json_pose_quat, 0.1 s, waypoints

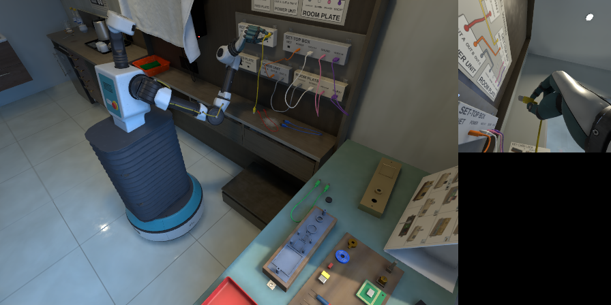R 499 -521 1257, 38 -92 -3, -17 -10 98, 1, tips 16 35 124, 17 57 125, 7 45 63, -10 43 56, -22 42 51. Base. Camera -470 -1176 1643, 52 51 -68, 65 -76 -7
{"arm": {"position": [0.499, -0.521, 1.257], "rotation": [0.667, 0.714, 0.070, 0.200], "gripper": 0.001, "thumb": [0.016, 0.035, 0.124], "index": [0.017, 0.057, 0.125], "middle": [0.007, 0.045, 0.063], "ring": [-0.010, 0.043, 0.056], "little": [-0.022, 0.042, 0.051]}, "base": [0.000, 0.000, 0.000]}

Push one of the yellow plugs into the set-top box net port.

{"arm": {"position": [0.525, -0.530, 1.237], "rotation": [0.674, 0.702, 0.110, 0.203], "gripper": 0.000, "thumb": [0.017, 0.051, 0.119], "index": [0.018, 0.042, 0.119], "ring": [-0.010, 0.042, 0.058]}, "base": [0.000, 0.001, 0.001]}
